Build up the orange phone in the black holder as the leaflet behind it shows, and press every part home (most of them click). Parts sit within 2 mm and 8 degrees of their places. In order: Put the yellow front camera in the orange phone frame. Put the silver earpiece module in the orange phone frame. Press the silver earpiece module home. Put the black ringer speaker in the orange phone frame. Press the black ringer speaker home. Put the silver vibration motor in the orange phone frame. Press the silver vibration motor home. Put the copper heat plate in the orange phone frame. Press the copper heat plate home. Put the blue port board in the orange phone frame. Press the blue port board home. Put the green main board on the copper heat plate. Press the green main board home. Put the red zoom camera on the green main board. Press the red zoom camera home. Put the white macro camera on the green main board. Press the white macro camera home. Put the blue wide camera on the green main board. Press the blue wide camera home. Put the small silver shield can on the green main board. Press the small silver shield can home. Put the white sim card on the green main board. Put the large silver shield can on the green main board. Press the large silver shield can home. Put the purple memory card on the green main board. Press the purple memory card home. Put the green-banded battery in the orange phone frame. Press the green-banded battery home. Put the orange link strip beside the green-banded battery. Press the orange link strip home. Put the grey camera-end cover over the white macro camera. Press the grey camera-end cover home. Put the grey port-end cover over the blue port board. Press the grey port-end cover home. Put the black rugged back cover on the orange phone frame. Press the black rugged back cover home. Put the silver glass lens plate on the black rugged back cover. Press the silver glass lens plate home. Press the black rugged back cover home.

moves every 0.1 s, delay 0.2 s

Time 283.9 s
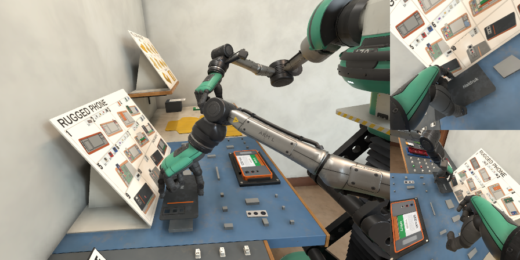C519 R515546425511599489427501432036t515512612i515582613m506543574r490540566l478539559e594524489 L489575362500600501600500501053t515499625i515406626m507455563r490457556l478458551e576548306

L543498533e504502504
L544499533e504502506
L544500533e507505512
L545500534e511508518
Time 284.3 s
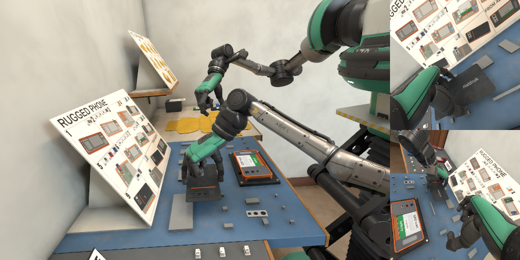C519 R515546425511599489427501432036t515512612i515582613m506543574r490540566l478539559e594524489 L505574375500600501600500501053t515499625i515406626m507455563r490457556l478458551e579550308

L544499533e511508520
L544500533500499499500e511507521
L541500531
L536500527
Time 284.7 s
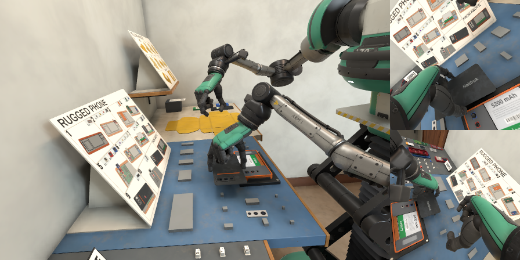C519 R515547425511599489427501432036t515512612i515582613m506543574r490540566l478539559e594524489 L523575389500600501600500501053t515499625i515406626m507455563r490457556l478458551e583553316

L529500522
L522501517
L516503512t502491501i500508501
L511505508
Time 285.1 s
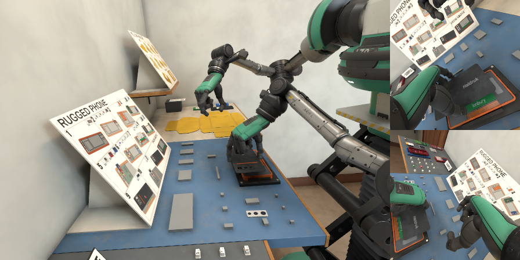C519 R515546425511599489427501432036t515512612i515582613m506543574r490540566l478539559e594524489 L536575400501600501600499502053t515499625i515406626m507455563r490457556l478458551e587555323

L506505504501500500500
Lt500492500i500509501
hold
hold
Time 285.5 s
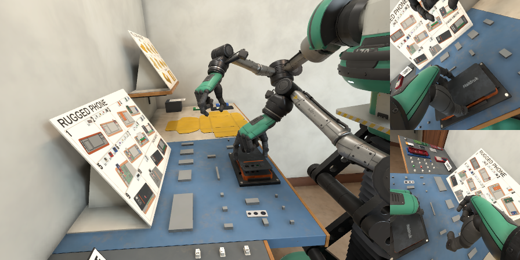C519 R515546425511599489427501432036t515512612i515582613m506543574r490540566l478539559e594524489 L540577403501600501600499502053t517498625i515406626m507455563r490457556l478458551e588555325

hold
L500502500500501499500
L500505500500502499500
L500506499500502499500
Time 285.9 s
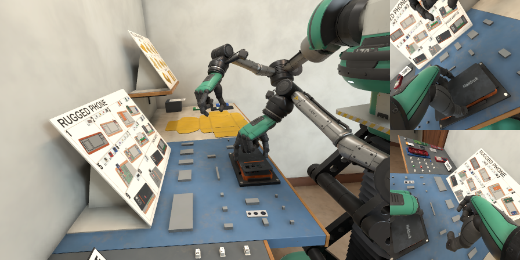C519 R515546425511599489427501432036t515512612i515582613m506543574r490540566l478539559e594524489 L540577403501600502600499502053t516499624i515406626m507455563r490457556l478458551e588555324

L500505499
Lt499491501
L500501500
hold
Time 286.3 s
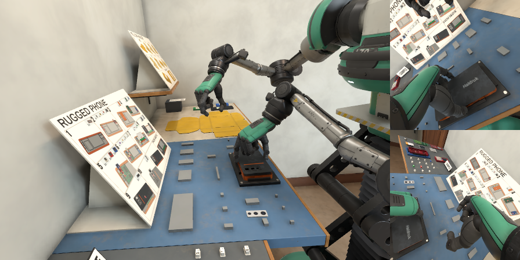C519 R515546425511599489427501432036t515512612i515582613m506543574r490540566l478539559e594524489 L540579403502600502600498500053t516499624i515406626m507455563r490457556l478458551e589555324

hold
Lt500494500i501506500
Lt500498500i500502500
Lt500501500i500499500
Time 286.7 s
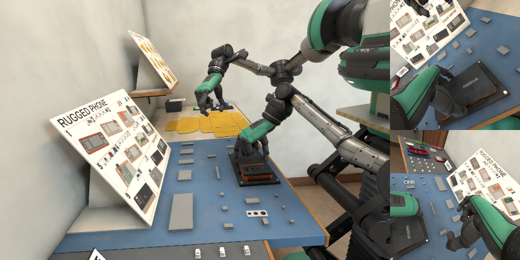C519 R515546425511599489427501432036t515512612i515582613m506543574r490540566l478539559e594524489 L540579403502600502600498500053t515499625i515406626m507455563r490457556l478458551e589555324

Lt500501500i499499500
Lt500502500i500498500
Lt500502500i500498500
hold
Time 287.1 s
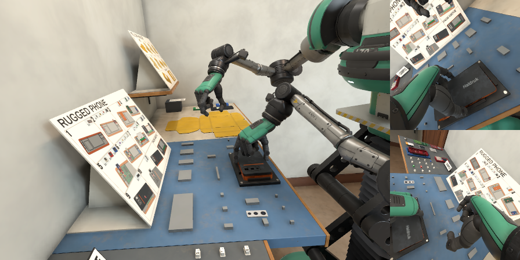C519 R515546425511599489427501432036t515512612i515582613m506543574r490540566l478539559e594524489 L540579403502600502600498500056t515501624i515405625m507455563r490457556l478458551e589555324

Lt500503500m500501505r500500503l500501503
Li500499500m500502507r500501504
Lm500502508r500502507l501502506
Lm500500506
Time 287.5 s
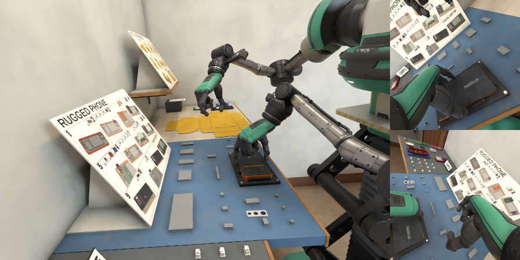C519 R515546425511599489427501432036t515512612i515582613m506543574r490540566l478539559e594524489 L540579403502600502600498500060t515504624i515403625m507456566r490457558l478459553e589555324

L500498500m500500504r500500503l500500503
L500496500r500500502l500500502
L500493500m500500501r500500502
L500492500
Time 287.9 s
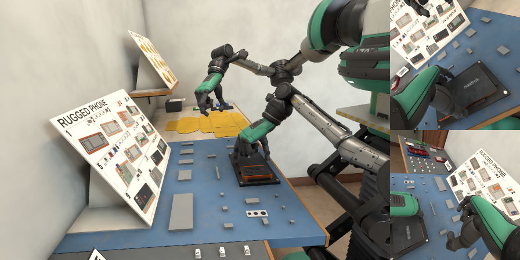C519 R515546425511599489427501432036t515512612i515582613m506543574r490540566l478539559e594524489 L540579403502600502600498500061t515505624i515402625m507457573r490459564l478460558e589555324

L500494500r500501501l501500501
Lm500500501r500501501
hold
hold
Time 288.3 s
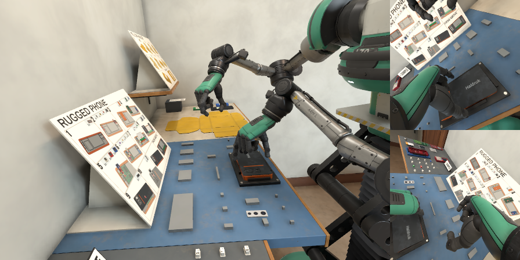C519 R515546425511599489427501432036t515512612i515582613m506543574r490540566l478539559e594524489 L540576403502600502600498500061t515505624i515402625m507457574r490459566l479461559e588555324

L508499500499500497500t500495500i500506500
L516499500499500494500t500491499i500511496
L520501500499500493500t500489493i500511492
L518504500499500494500t500488487i500508491
L511507500499501495500t500496493i500504492e502501500
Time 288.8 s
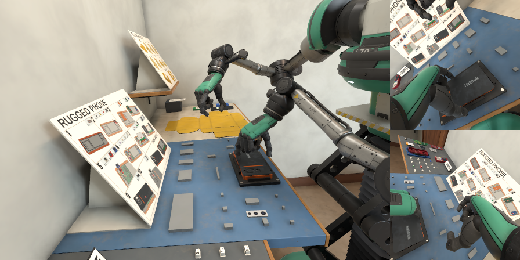C519 R515546425511599489427501432036t515512612i515582613m506543574r490540566l478539559e594524489 L544576403507600501600493500049t515498624i515412623m507457575r490460566l479461560e590556326

L505509500499501496500t500497493i500503494
Lt500500498i500501497
L500503500t498498497
L500500500t499499499
